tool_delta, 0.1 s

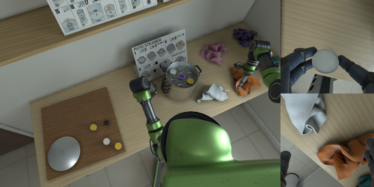R 613 950 564, 1 100 7, 21 -7 97, 126, tips 0 -75 146, 12 74 147, -12 74 147. L 2 925 403, -10 99 -6, 87 11 48, 33, tips 0 25 144, 12 -26 146, -12 -26 146. Base. Camera 1131, -4 90 43, 100 5 0

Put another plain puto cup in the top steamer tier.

R500500500 L499570474499502519485t500490498i500511497m500510497 B500500500
